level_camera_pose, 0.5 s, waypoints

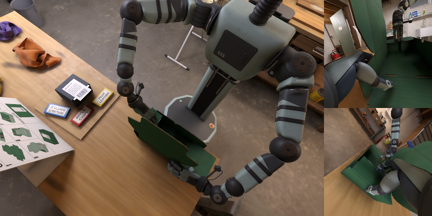R 21 735 295, 15 97 -18, 77 -22 -60, 52, tips 12 7 104, 20 71 106, 5 74 106, -10 66 102. L 168 778 110, -26 67 69, 94 35 2, 75, tips 16 3 104, 17 -80 106, 3 -89 105, -11 -90 102. Base. Camera 805, 10 89 44, 99 -11 0
R505684324515597482577478440052t500500500i500500500m500500500r500500500 L542694277474567569594535502075t500500500i500500500m500500500r500500500 B500500500

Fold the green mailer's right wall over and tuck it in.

R506685322515597481576476440038t505542487i497472493m499484497r500501500 L542696278474567569593536500076t489502498i502504501
